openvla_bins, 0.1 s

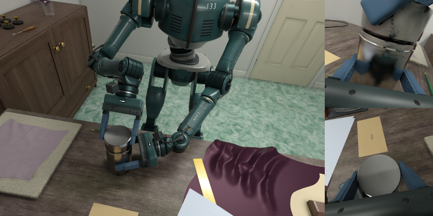R -131 87 583, -17 98 -8, -98 -17 5, 79. L -144 153 642, -97 17 -17, -24 -66 71, 79. Camera 613, 9 -75 -66

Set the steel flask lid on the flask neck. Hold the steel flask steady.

128 128 128 127 136 136 220 128 128 128 128 128 128 160
